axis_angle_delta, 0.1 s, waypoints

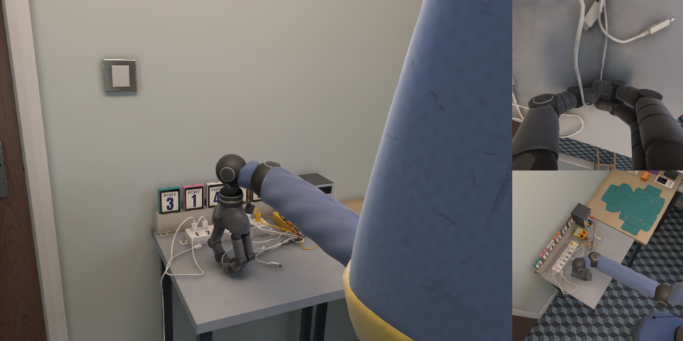R 793 -308 10, 0 0 -100, -100 -4 0, 0, tips 0 -9 159, 15 2 159, -15 5 161. Base. Camera 47 349 602, 67 -67 -31, -70 -72 4

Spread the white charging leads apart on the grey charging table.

position: -1.7 2.4 0.0; rotation: 0.00 0.03 1.00 6.5; thumb: 0.0 0.6 -0.4; index: 0.0 -0.2 -0.1; middle: 0.0 -0.6 -0.4
base: 0.0 0.0 0.0
